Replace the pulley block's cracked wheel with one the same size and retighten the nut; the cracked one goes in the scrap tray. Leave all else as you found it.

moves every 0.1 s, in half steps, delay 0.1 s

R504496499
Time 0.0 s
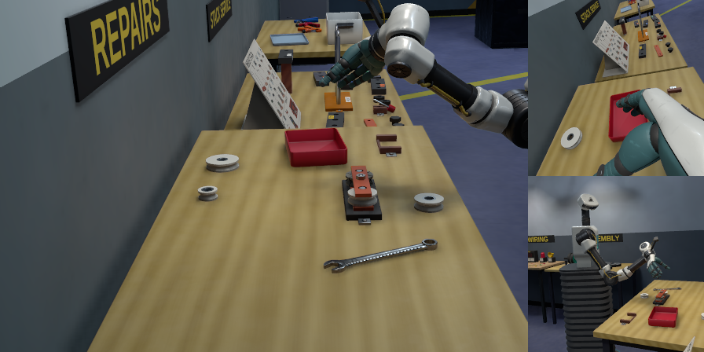C520 R534579623422561515524507597096t515488623i521606624m504606625r487607622l472604602e628598597

R504490499
R502474499e499480503
R502456499e499460503
R504444499e501448502
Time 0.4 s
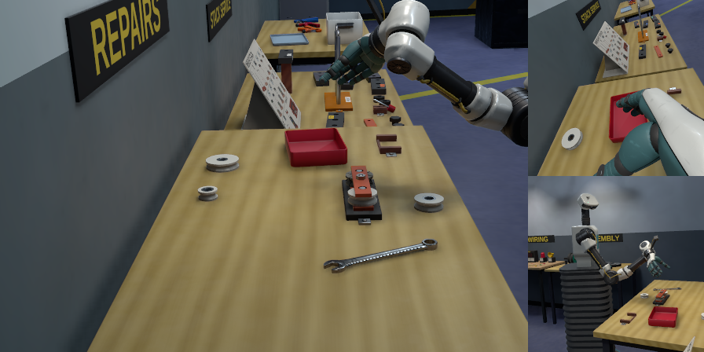C520 R534576623422561515524507597096t515488623i521606624m504606625r487607622l472604602e627596597

R504448499e503450501
R503454497e503454503
R501460497e505456502
R501476497e510468505
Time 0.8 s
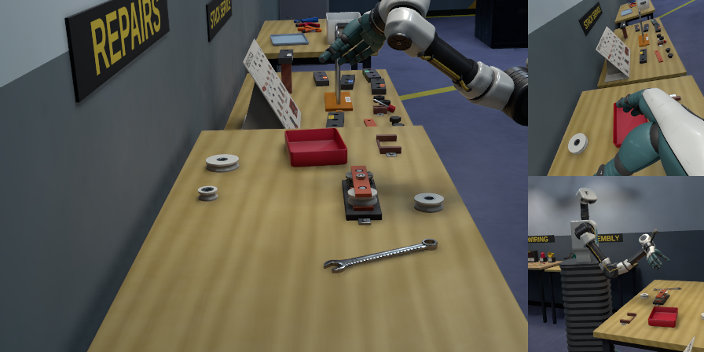C520 R535565623422561515524507597096t515488623i521606624m504606625r487607622l472604602e627586597

hold
hold
hold
hold
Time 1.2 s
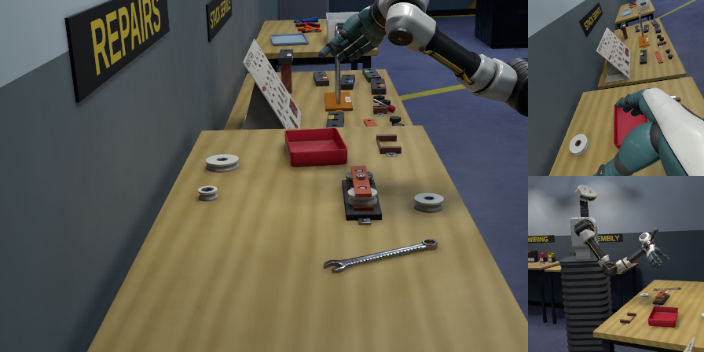C520 R534564623422561515524507597096t515488623i521606624m504606625r487607622l472604602e629582597

hold
hold
B497497504
B493492512
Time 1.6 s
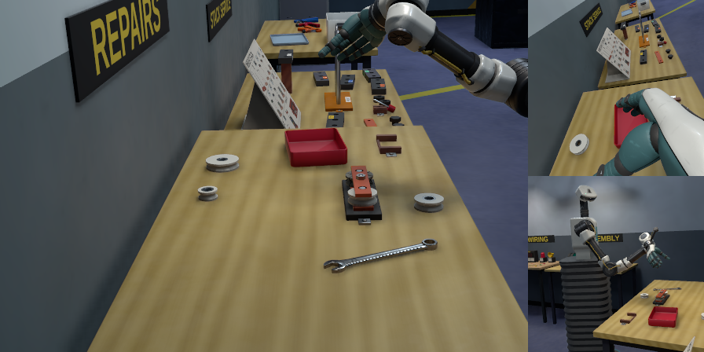C520 R534564622422561515524507597096t515488623i521606624m504606625r487607622l472604602e628582597

B489486520
B485480526
B480476533
B477472539
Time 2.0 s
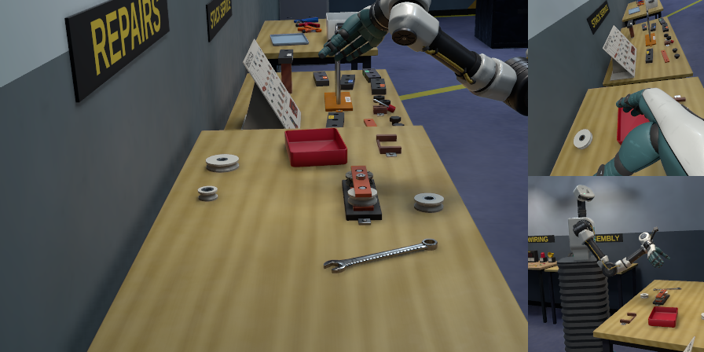C520 R533564620422561510518507598096t515488623i521606624m504606625r487607622l472604602e629582601

B475468543
B474466545
B473466547
B473465548
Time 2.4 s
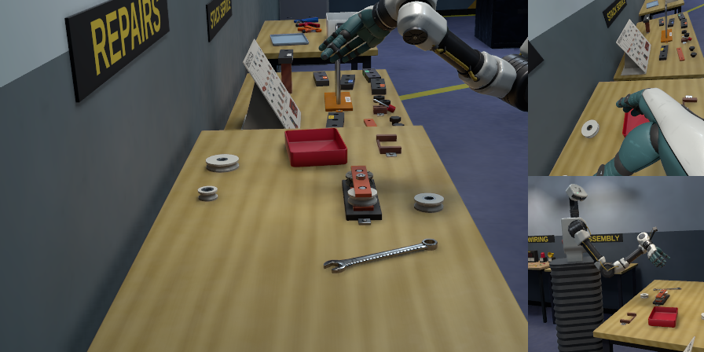C520 R532564616421561500505507600096t515488623i521606624m504606625r487607622l472604602e629582608

B473465548
B474467545
B476469543
B479472538
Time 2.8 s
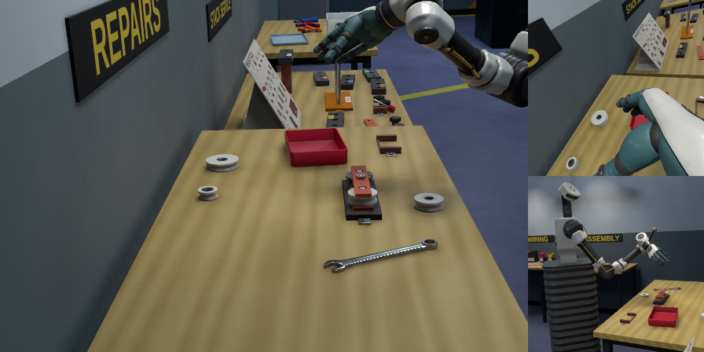C520 R531564611422561488491507599096t515488623i521606624m504606625r487607622l472604602e629582616

B481477532
B484481526
B489486519
B494492511
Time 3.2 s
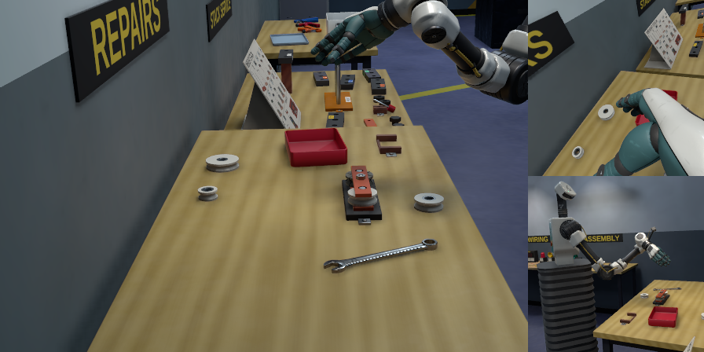C520 R531564607423561481482507598096t515488623i521606624m504606625r487607622l472604602e628582622

hold
hold
hold
hold
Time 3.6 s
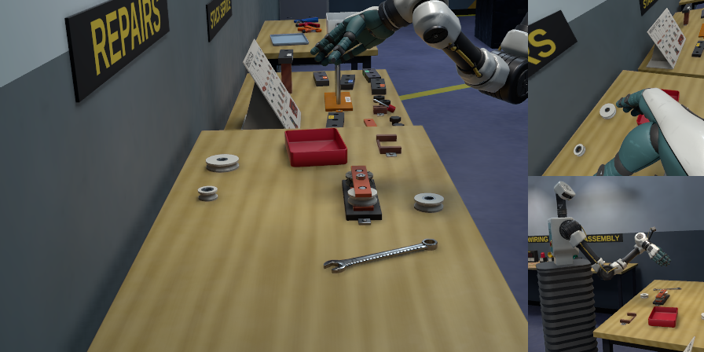C520 R531564606423561480481507598096t515488623i521606624m504606625r487607622l472604602e627582623

hold
hold
hold
hold
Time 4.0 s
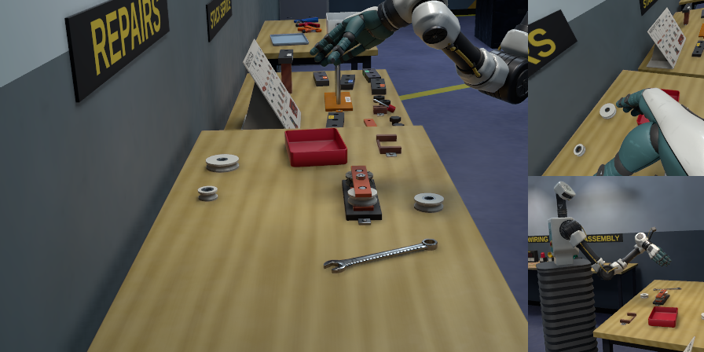C520 R531564607423561480481507598096t515488623i521606624m504606625r487607622l472604602e627582623

hold
hold
R500500500500496500500
R498508504502490498500
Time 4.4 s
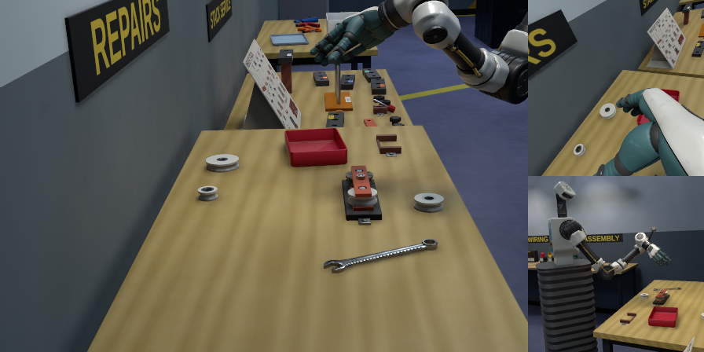C520 R531564606423561480480507598096t515488623i521606624m504606625r487607622l472604602e627582623

R493520505507482495500
R490530503509472493500
R488536501511464491500
R492544501513456489500
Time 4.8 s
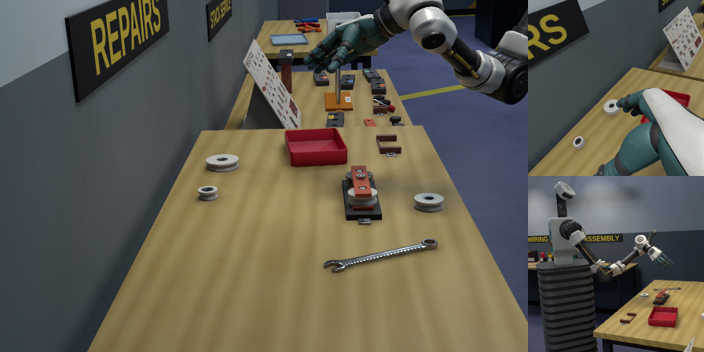C520 R529570607430565472466504594096t515488623i521606624m504606625r487607622l472604602e627583629

R496548500515450489500
R502550496515444491500
R511550493515440491500
R521548490513438491500
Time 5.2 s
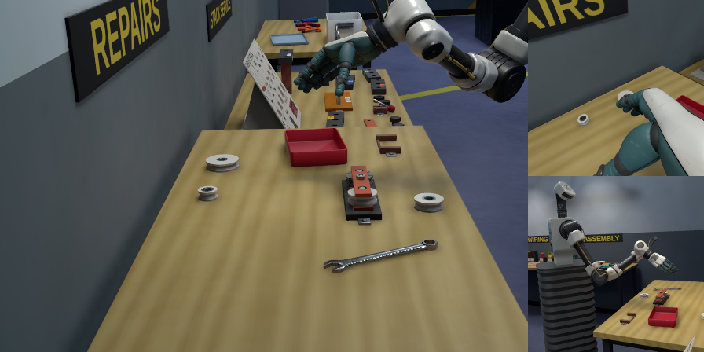C520 R528581606448574456435498576096t515488623i521606624m504606625r487607622l472604602e628585644

R529544489513438493500
R538538485511442495500
R544534484509444495500
R546528484505450494500
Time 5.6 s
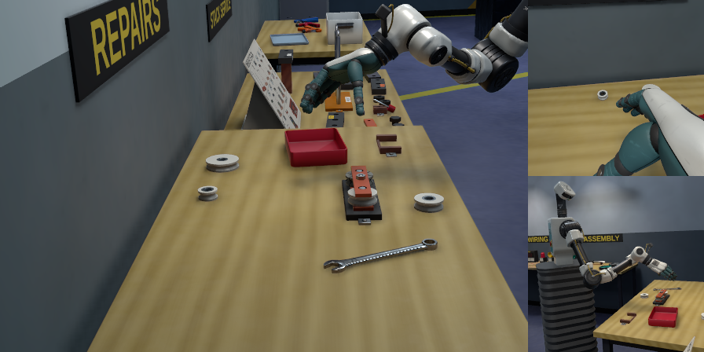C520 R535590603473580446409497541096t515488623i521606624m504606625r487607622l472604602e631584663

R545524486505456494500
R541518490502464496500
R533512491502472498500
R523506494500480498500
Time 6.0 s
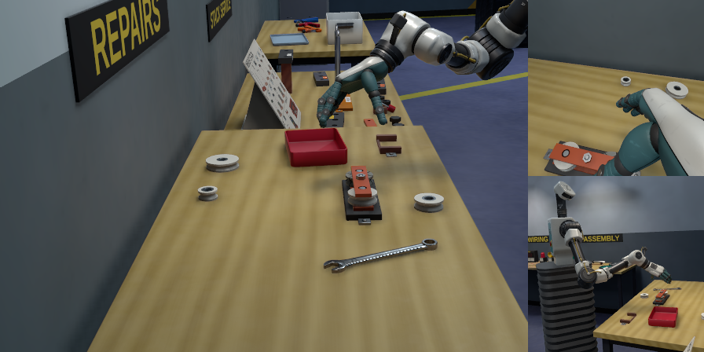C520 R545596601492582443401499513096t515488623i521606624m504606625r487607622l472604602e632579676

R513502495
hold
R502498496
hold
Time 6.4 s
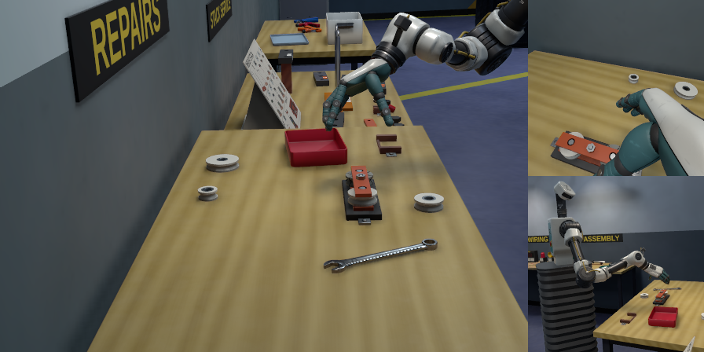C520 R547597600496582443400500507096t515488623i521606624m504606625r487607622l472604602e632577679

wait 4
R502496498
hold
R502496498
R502496498
hold
hold
Ri499500500m500496500
Ri497500500m500476497r500484501l500495502
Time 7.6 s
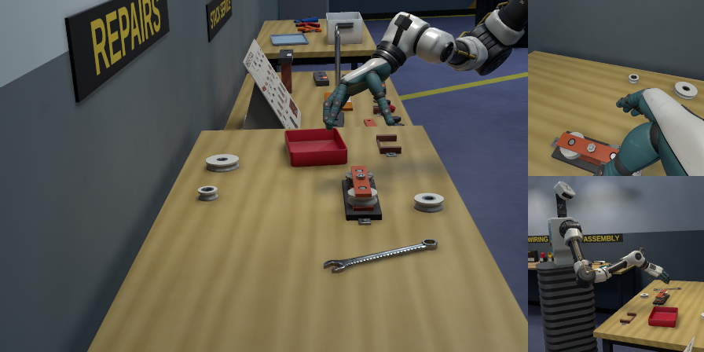C520 R547596600496582443400500507096t515488623i521606624m504606625r487607622l472604602e632577679

Ri496500500m501449480r500456492l502471507
Ri495500500m502444456r502437465l506442492
Rm502464456r503451448l507441464
Rm501486472r503477456l505465455
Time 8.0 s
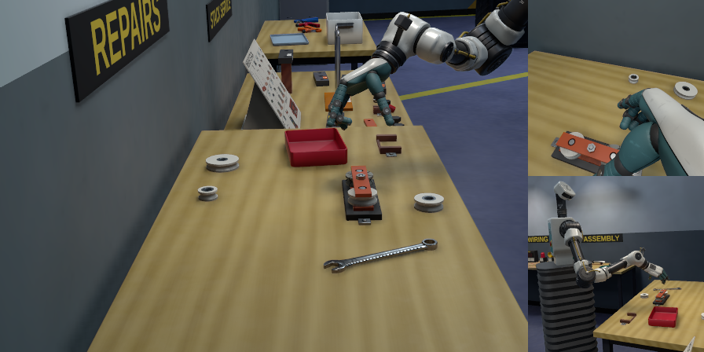C520 R547596600496582443400500507078t515488623i517605624m505557606r488563613l474574609e632577679

Rl501492466
Rm500499495r500500495l500500485
Rr500500496l500500494
hold
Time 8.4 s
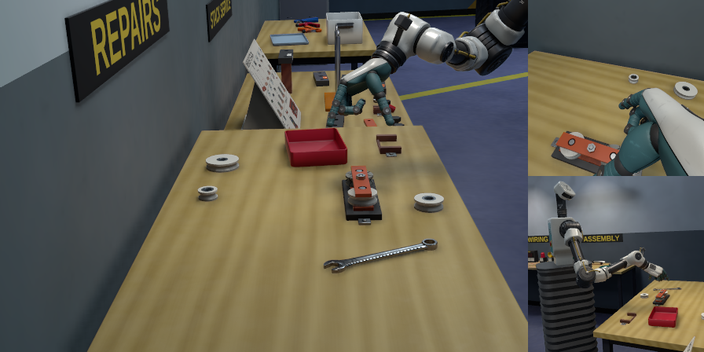C520 R547596600496582443400500507072t515488623i515605624m506543578r490540570l478539562e632577679

Rr500500498
R502498496502500500500t500505502i500490502r500500499
R501506492508506499500t500512501i500483498
R500516484515514495500t500511501i500484497
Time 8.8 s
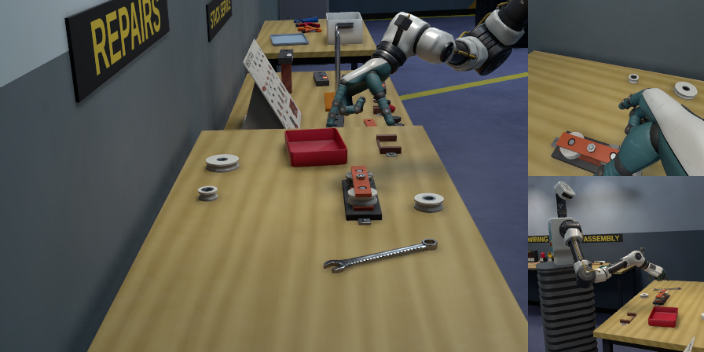C520 R547596600496582443400500507070t515488623i515604624m506544575r490540567l478539560e632578679

R500522478521522492500t500511499i500487489
R500526474525524490500t500510494i501488484
R500528474527526490500t500512488i501489487
R500530474529526491500t500512484i501492493
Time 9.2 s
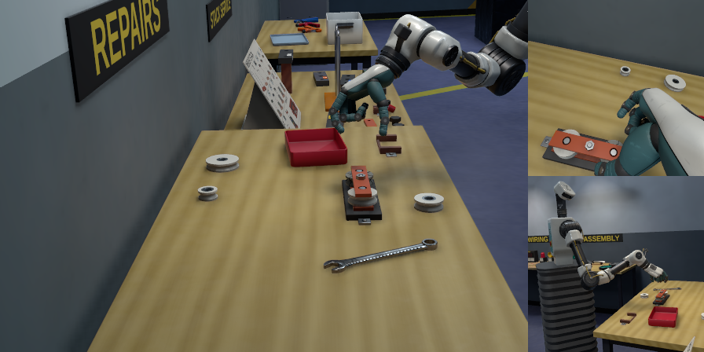C520 R547601597494589455402503520044t515504623i515581615m506544575r490540566l478539560e635587659

R500530474529526491500t500511487i500497498
R500528474529526491500t499502499i500496499m500500499
R500528476529526491500t500508501i502489497m500500497r500500498l501500498
R500528476527526490500t501502498i500499500m500500499r499500500l501500500
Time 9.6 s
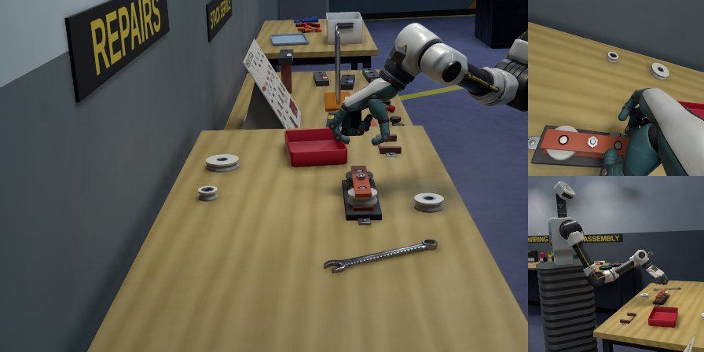C520 R547608592494596474408504538027t516517608i516574607m506544575r490540566l478539560e637589634

R500528476525524490500t501501496m500500501
R500526478525522492500r500500501l500500501
R502520482521518494500t500501498i500501500m500500501
R503512488515514495500t500502499i500501500
